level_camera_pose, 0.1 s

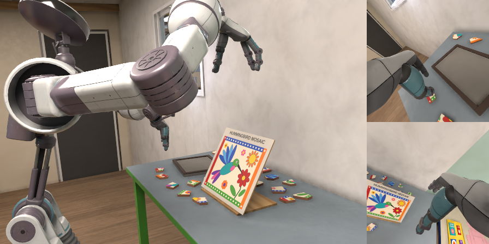R 179 -9 1054, 0 100 0, 97 0 24, 119, tips 21 -14 152, 30 130 154, 6 130 155. L -120 394 1643, 9 100 -1, -5 -1 -100, 23, tips 21 -28 153, 22 -88 155, 9 -54 93. Base. Camera 538, -1 16 99, 100 6 0
R545498513500600500597500524119t500500500i500500500m500500500 L470598661509600499495499400023t500500500i500500500m500500500 B500500500

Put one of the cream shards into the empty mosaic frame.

L464607661509600501510500401023
